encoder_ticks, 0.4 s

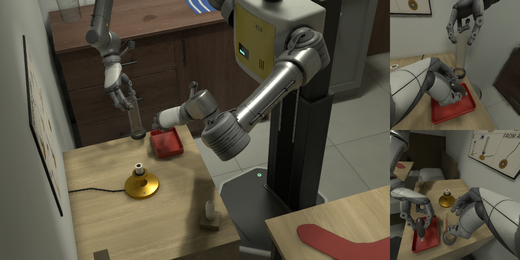R joints 118 58 -146 107 -148 -26 -78, 522 -188 188, -32 34 -88, 73 68 0, 34, tips 14 25 134, 25 75 136, 6 75 135, -11 46 61. L joints 75 33 -113 127 -4 -57 149, 429 -112 97, -14 -56 -82, -97 24 0, 21, tips 15 -32 134, 26 -69 135, 7 -68 135, -11 -47 60. Torso joints 732. Base. Camera 984 1162 1228, -36 -68 -64, -86 50 -5
3388,2709,386,3261,366,1757,1159,34,14,25,134,25,75,136,6,75,135,-11,46,61,2907,2424,759,3490,2002,1398,3740,21,15,-32,134,26,-69,135,7,-68,135,-11,-47,60,732,0,0,2048

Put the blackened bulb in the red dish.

3389,2709,386,3261,366,1757,1159,20,12,47,128,25,64,133,6,64,131,-11,45,61,2834,2423,776,3449,1970,1415,3700,6,13,-37,133,25,-66,134,7,-64,134,-11,-46,61,733,0,0,2048
